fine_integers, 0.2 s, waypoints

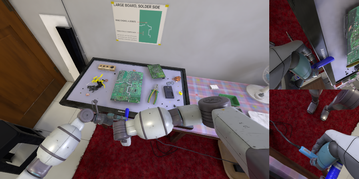R 469 41 522, 69 -8 -72, -71 10 -69, 13, tips 20 42 153, 30 75 154, 6 76 155. L 525 71 614, -1 -100 0, -6 1 100, 19, tips 21 -41 153, 30 -81 155, 6 -79 154. Base. Head 0 52. Camera 227 0 1324, 62 0 -78, 0 -100 0
46950,4081,52216,-16636,18996,-7567,1293,2020,4202,15255,3012,7452,15405,570,7617,15490,52516,7056,61388,15655,-505,361,1860,2135,-4098,15264,2990,-8139,15494,561,-7857,15419,0,0,0,-12,9019

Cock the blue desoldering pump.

47847,3787,51949,-16851,19566,-7199,0,2364,7058,14142,2917,5564,14659,645,6488,15031,52493,7006,61338,15653,-436,87,401,2084,-4448,15214,2990,-7939,15444,561,-7556,15369,3,-3,-1,-9,9018
